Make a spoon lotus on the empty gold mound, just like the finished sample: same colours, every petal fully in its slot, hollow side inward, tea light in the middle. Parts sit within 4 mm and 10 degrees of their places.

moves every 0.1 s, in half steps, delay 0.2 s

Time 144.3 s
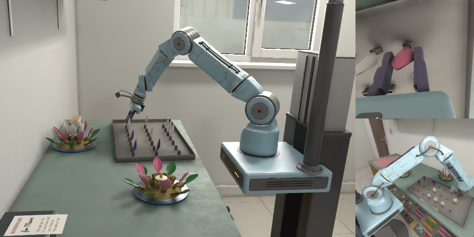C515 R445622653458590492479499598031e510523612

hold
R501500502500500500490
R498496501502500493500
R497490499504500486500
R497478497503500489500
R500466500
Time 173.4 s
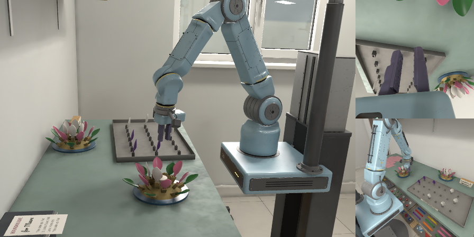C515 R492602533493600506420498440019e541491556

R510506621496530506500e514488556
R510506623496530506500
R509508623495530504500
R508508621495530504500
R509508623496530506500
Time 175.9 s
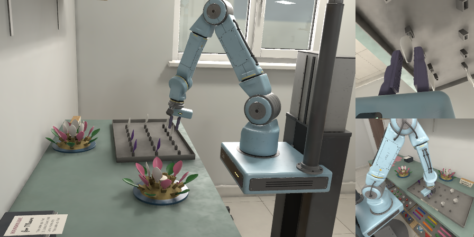C515 R498619617484599501401484503019e539495604

hold
R500500500500500500481
R500500500
hold
hold
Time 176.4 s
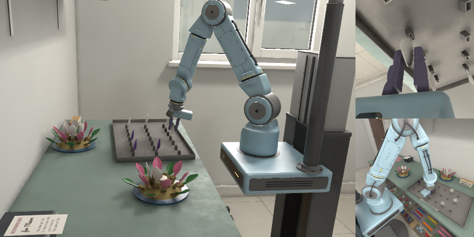C515 R498620617483599501401483503010e538495605

hold
hold
hold
R500496500
R500490500
R500478500
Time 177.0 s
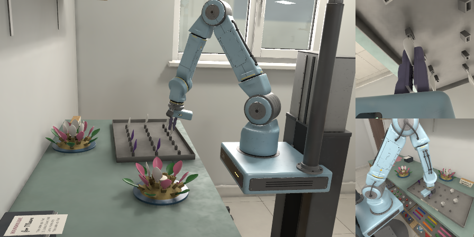C515 R498619617484599501401484503003e539495605

R500466500
R500468500
R500476500
R500488500
hold
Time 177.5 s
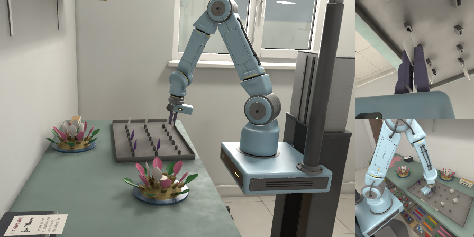C515 R498613617483599501401483503003e543492602

hold
R500492487
R500484468500496500500
R501480439502484499500e514484466
R499480412504472499500e516484453
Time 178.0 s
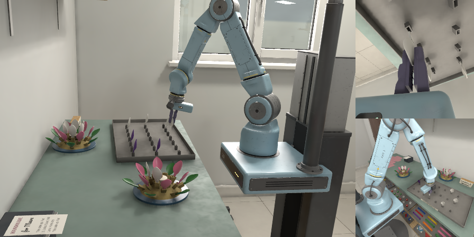C515 R498610615483599501401483503003e545490600

R501482392508458498500e513484443
R500484382510446497500e512486439
R501484380510440497500e511490442
R501486380507438496500e511494448
R502486377507438496500e508496453
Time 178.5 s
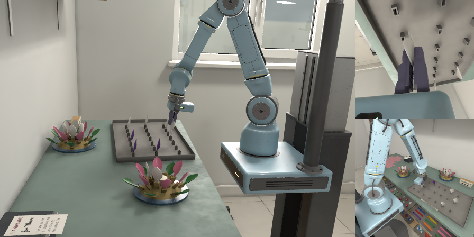C515 R498605585485599502409487460003e549485583

R501488380508440498500
R501490380508440498500
R503490379508440498500
R503490381508440498500
R503492379508440498500
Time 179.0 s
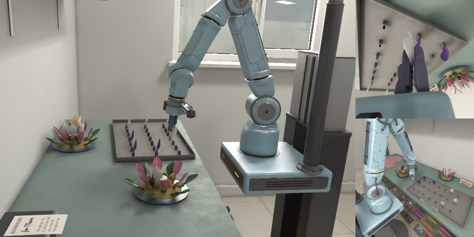C515 R499602555487599501441494419003e550485573

R505492379507438496500
R504492377505438496500
R505494379506440498500
R505498379506440498500
R506500376506438498500e458530455
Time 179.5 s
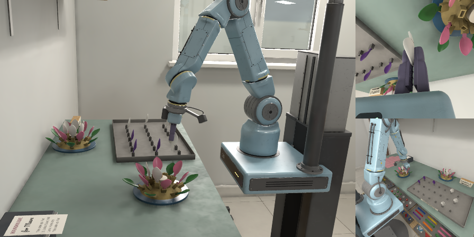C515 R500599522490599501495501400003e546488562

R506502382505442496500
R503508392505454496500
R501514407504468499500
R499522439500482500500
R497524472498494501500
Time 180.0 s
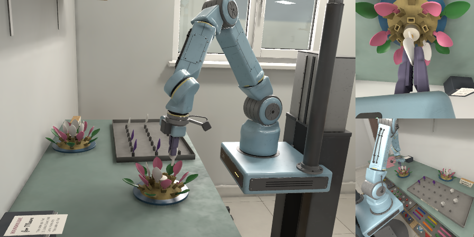C515 R502601489492600502547506412003e533498545

R498516492
R499506498500500500500
hold
hold
R494512502501500502500
R491524505
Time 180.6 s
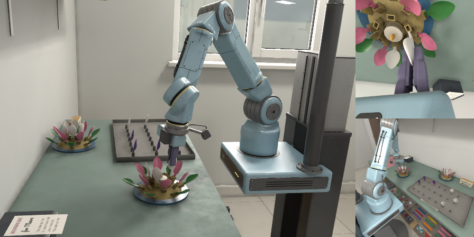C515 R501604485491600501549505413003e531501542

R493530504
R496528506
R497524503
R497518503
R497512503
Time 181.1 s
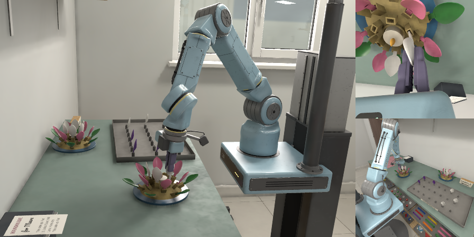C515 R500610486491600501550506413003e529504540

R497510503
hold
hold
R500500500
hold
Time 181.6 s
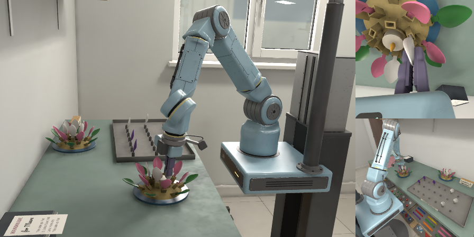C515 R499613486491600501549506413003e528505539

hold
hold
R500500500500500500513
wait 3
R501498497
R504494494
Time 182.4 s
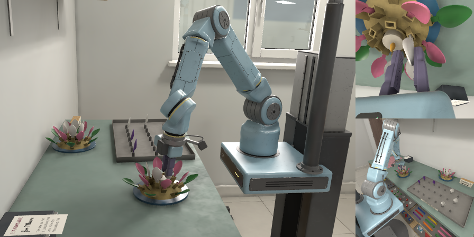C515 R499613486491600501549506413019e528505539

R508482491
R506460494
R504450501
R502458514
R502474531
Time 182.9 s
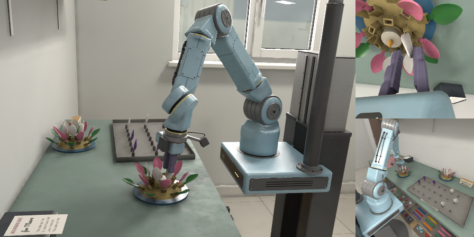C515 R501607485490600501549506413019e531501541

R501486561502496499500
R499492589503490501500
R498496610503482501500
R497498621503478501500
R498502623502476499500
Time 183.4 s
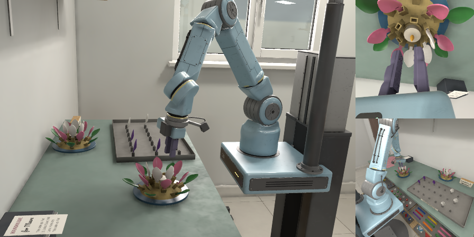C515 R501601498490599502552507415019e535496550

R500502622502476499500
R498502623503476501500
R498504623503476501500
R497504621504476501500e521488565
R498504623504474501500
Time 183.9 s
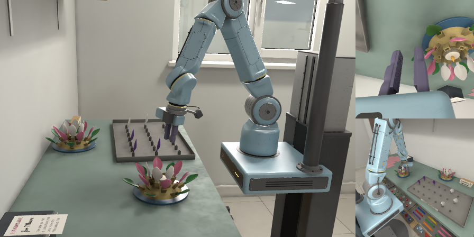C515 R500602534489599501572509431019e544488572

R498506625503474501500
R498506623503476501500
R497506621505476503500
R497506621505476503500
R496506623504474501500
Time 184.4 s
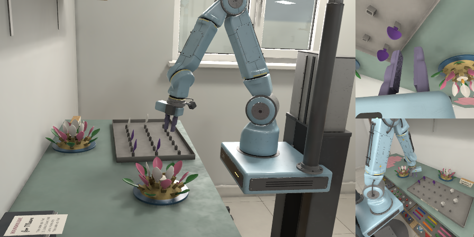C515 R499603568487599501586511449019e549486589

R496506623504474501500
R497506621504476501500
R497508621504476501500
R498508623504476501500
R496508623503474503500e527528588
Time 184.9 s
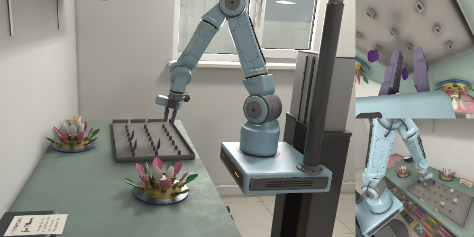C515 R498605598486599501594514469019e553488604

R496508623503476503500e528532587
R497510619504478501500e526536580
R496512611504482501500
R497512594503490501500
R496512564502496499500
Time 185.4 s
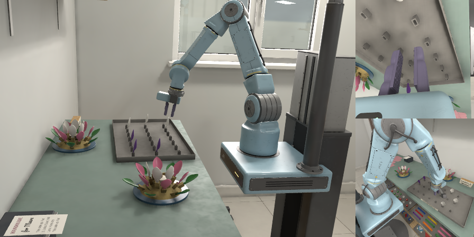C515 R497607634484599500599516494019e561498630

R498512539
R499506515
hold
hold
hold
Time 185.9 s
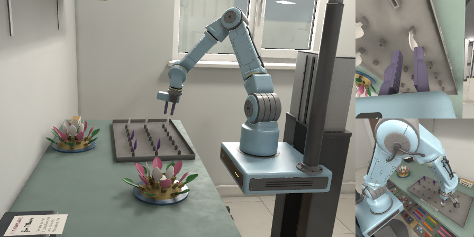C515 R496610647484599501599516497019e562502636

R495516497
R491530497501498502500
R489534497
R491530499500500500500
R492526501
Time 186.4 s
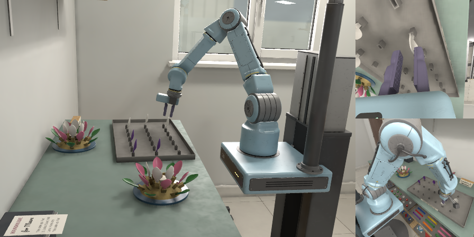C515 R495614646483599501599517498019e558505638

R492518501
R492510501
R489504499
R494502500
hold
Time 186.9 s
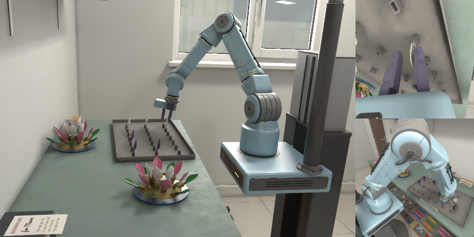C515 R493619646484599501599516497019e554507639

hold
R500500500500500500481
hold
hold
hold
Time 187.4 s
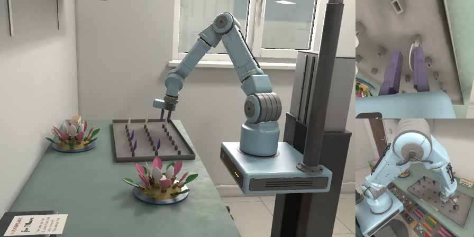C515 R492619646484599501599516497016e554507639

hold
hold
R500498500
R500494500
R500484500
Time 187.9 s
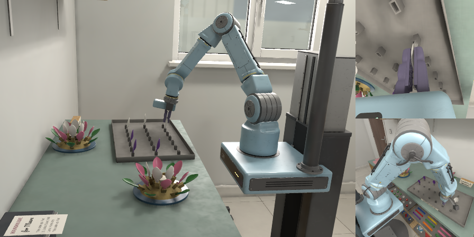C515 R492619646484599501599517497003e554507639

R500470500
R500466500
R500472500
R500482500
R501492502
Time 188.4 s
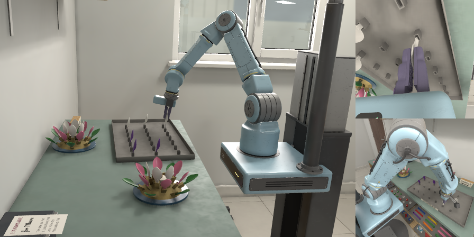C515 R492614646484599501599516497003e557505637

R500500500498500501500
hold
R500500500
R499494492
R501486479500502500500
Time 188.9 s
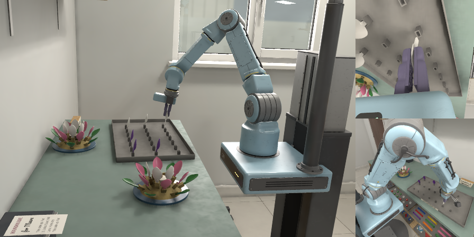C515 R492612646483599500599517497003e558504637

R503478451497510499500
R505474418495522497500
R506472395493536498500
R507472380491548497500
R508476375490556495500
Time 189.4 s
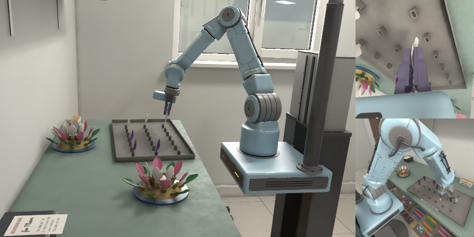C515 R493607632484599500598515485003e557496625

R508478375489558493500
R509478371487560494500
R509478373488558495500
R507480374490558495500
R505482374491558492500e494488437
